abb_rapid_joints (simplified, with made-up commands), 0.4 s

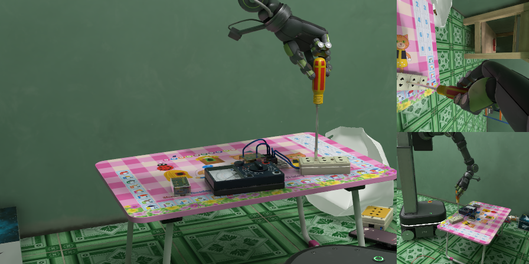R joints 104 50 10 82 106 67 -68, 274 -424 514, -50 26 -83, -32 -94 -11, 16, tips 16 36 112, 25 66 113, 2 69 115, -12 46 59, -26 43 54. Torso joints 567. Camera -175 918 766, 47 -85 -26, -88 -47 -5
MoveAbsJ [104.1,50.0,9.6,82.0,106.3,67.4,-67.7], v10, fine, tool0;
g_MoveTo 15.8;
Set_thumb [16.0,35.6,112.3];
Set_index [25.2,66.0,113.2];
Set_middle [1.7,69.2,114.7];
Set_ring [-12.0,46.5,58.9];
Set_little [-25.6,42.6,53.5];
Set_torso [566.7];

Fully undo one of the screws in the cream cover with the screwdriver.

MoveAbsJ [103.9,47.1,9.0,84.6,102.8,66.4,-66.4], v30, fine, tool0;
g_MoveTo 1.2;
Set_thumb [23.2,68.8,93.6];
Set_index [23.2,49.7,108.5];
Set_middle [5.3,47.6,104.6];
Set_ring [-12.0,46.5,59.5];
Set_little [-25.5,42.7,53.6];
